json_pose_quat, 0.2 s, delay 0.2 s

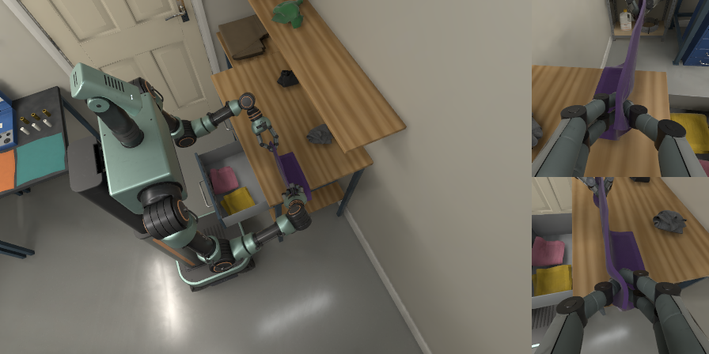R 501 -135 965, 20 72 -66, 98 -15 13, 0, tips 0 -6 146, 12 6 148, -12 5 147. L 502 91 964, 20 -72 -66, -98 -14 -13, 0, tips 0 8 146, 12 -4 147, -12 -3 148. Base. Camera 282 -607 2148, 10 43 -90, 93 -35 -6
{"right": {"position": [0.501, -0.135, 0.965], "rotation": [0.218, -0.675, -0.612, -0.350], "gripper": 0.000, "thumb": [0.000, -0.006, 0.146], "index": [0.012, 0.006, 0.148], "middle": [-0.012, 0.005, 0.147]}, "left": {"position": [0.502, 0.091, 0.964], "rotation": [0.219, 0.672, -0.616, 0.347], "gripper": 0.000, "thumb": [0.000, 0.008, 0.146], "index": [0.012, -0.004, 0.147], "middle": [-0.012, -0.003, 0.148]}, "base": [0.000, 0.000, 0.000]}

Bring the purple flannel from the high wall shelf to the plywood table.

{"right": {"position": [0.479, -0.134, 0.939], "thumb": [0.000, 0.018, 0.131], "index": [0.012, -0.015, 0.137], "middle": [-0.012, -0.014, 0.137]}, "left": {"position": [0.481, 0.093, 0.938], "thumb": [0.000, -0.017, 0.132], "index": [0.012, 0.014, 0.137], "middle": [-0.012, 0.017, 0.136]}}
